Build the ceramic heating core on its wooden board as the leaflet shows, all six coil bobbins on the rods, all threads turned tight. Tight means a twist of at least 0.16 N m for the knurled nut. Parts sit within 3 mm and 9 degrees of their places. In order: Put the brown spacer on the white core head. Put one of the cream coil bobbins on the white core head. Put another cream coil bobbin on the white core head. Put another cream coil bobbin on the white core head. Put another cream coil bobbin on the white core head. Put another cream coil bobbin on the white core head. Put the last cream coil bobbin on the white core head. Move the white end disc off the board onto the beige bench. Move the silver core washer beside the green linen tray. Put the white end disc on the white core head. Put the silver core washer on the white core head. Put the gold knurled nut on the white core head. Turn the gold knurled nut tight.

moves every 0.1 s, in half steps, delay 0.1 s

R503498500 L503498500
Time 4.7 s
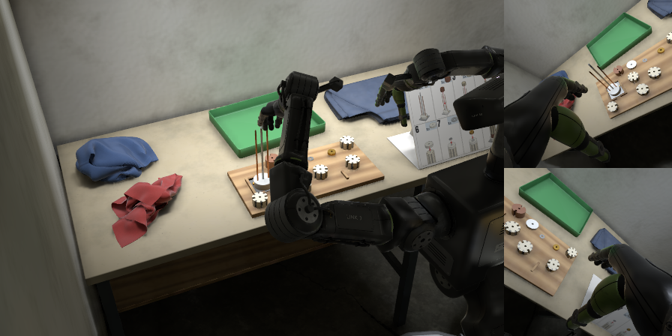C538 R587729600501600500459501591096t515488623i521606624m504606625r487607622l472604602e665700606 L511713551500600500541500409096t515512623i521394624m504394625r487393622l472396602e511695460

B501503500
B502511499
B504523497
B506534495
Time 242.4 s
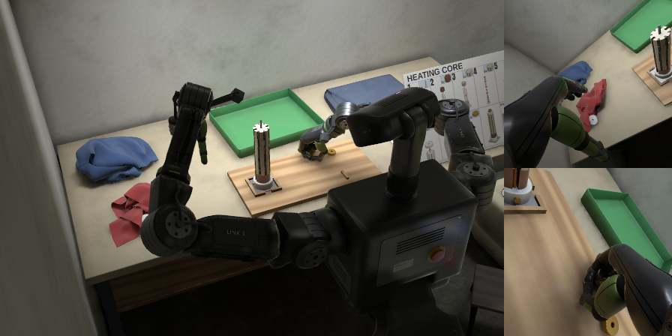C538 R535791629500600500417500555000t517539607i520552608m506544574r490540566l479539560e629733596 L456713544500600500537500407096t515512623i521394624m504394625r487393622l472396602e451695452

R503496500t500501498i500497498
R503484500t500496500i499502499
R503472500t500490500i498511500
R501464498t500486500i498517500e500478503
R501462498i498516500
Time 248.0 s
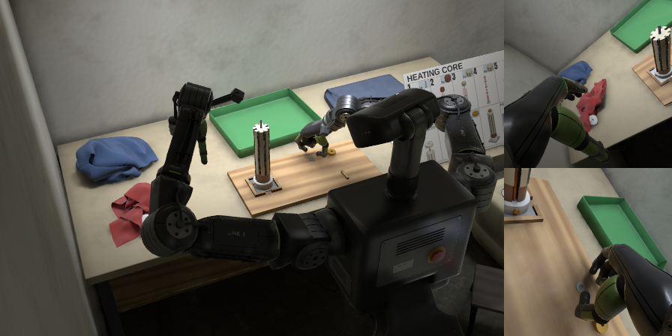C538 R535787628500600500417500555018t517524607i517570608m506544574r490540566l479539560e629732596 L456713544500600500537500407096t515512623i521394624m504394625r487393622l472396602e451696452

R503518500
R503506500
hold
hold
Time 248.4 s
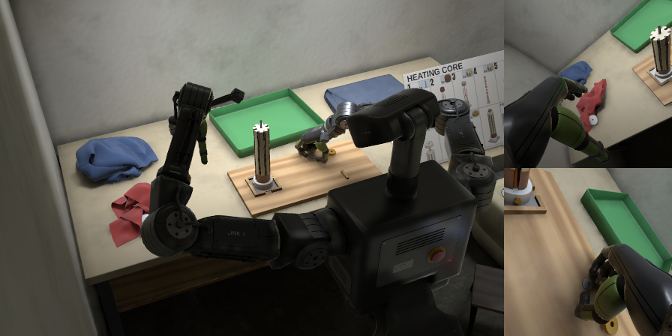C538 R535791628500600500417500555018t517524607i517570608m506544574r490540566l479539560e629733596 L456713543500600500537500407096t515512623i521394624m504394625r487393622l472396602e451696452

Rt500505500i500495500
hold
R501498498i501495500
Ri501495500
Ri501495500
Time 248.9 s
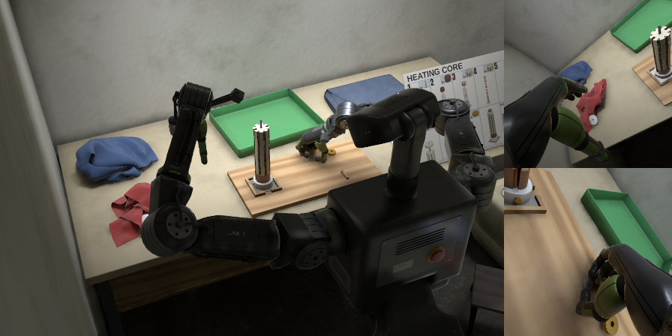C538 R535791628500600500417500555011t517528607i518565608m506544574r490540566l479539560e629733596 L456713544500600500537500407096t515512623i521394624m504394625r487393622l472396602e451696452

Rt500502500i500495500
Rt500503500i500495500
Rt500504500i500495500
Rt501504500i501495500
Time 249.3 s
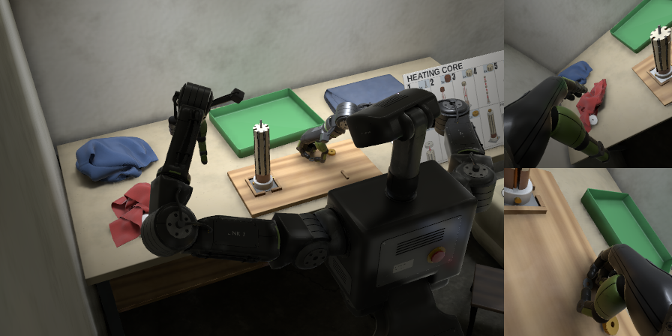C538 R535791628500600500417500555007t517530607i518560608m506544574r490540566l479539560e629733596 L456713544500600500537500407096t515512623i521394624m504394625r487393622l472396602e451696452

Rt501504500i501495500
Ri501495500
Rt500503500i500495500
Rt500503500
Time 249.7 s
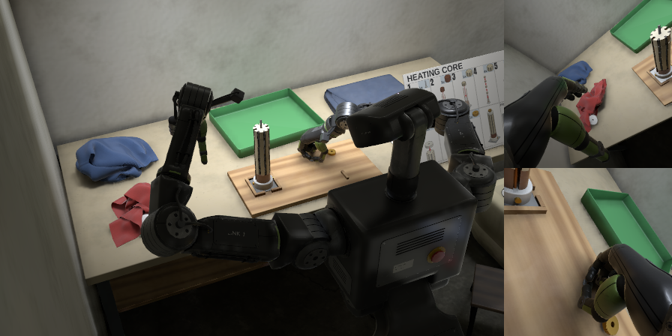C538 R535791628500600500417500555000t518535607i519554608m506544574r490540566l479539560e629733596 L456713544500600500537500407096t515512623i521394624m504394625r487393622l472396602e451696452

Rt500503500
Rt500504499
Rt499505499
hold
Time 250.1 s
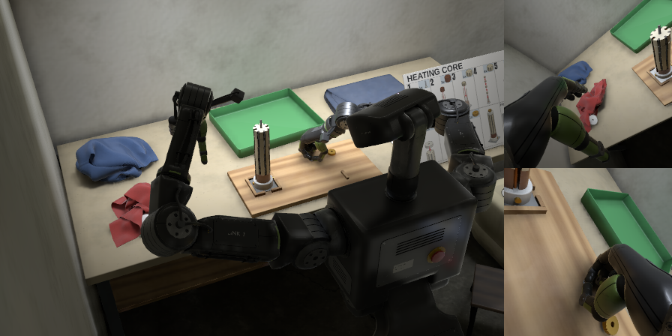C538 R535791628500600500417500555000t518539607i519552609m506544574r490540566l479539560e629733596 L456713544500600500537500407096t515512623i521394624m504394625r487393622l472396602e451696452

Rt500501499i500498498l500500499
Rt501502499i501497498m500500498r500500497l500500498
R503496500r500500498
R503486500t500498500i500502500
R503472500t499490500i498512500m500500501r500500501l501500501e499480502
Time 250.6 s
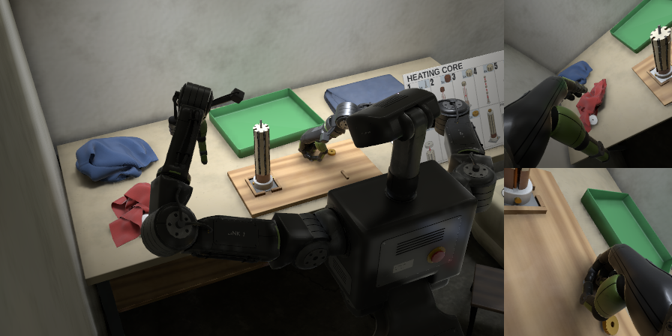C538 R535791628500600500417500555000t518540606i519551608m506544573r490540564l478539558e629733596 L456713544500600500537500407096t515512623i521394624m504394625r487393622l472396602e451696452

R502464497t499485500i498516499r500500502
R501460498i498516500
R503464500t500492500m500500501l500500501
R503468500
